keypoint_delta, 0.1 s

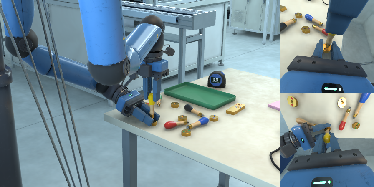R 36 452 1222, 1 100 1, 83 0 -55, 23. L 37 534 1221, 75 40 -52, -57 0 -82, 29. Camera 1352, 0 34 94, 100 1 0

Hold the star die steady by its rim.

R502502501517499485480500510 L500500500515500523484500478
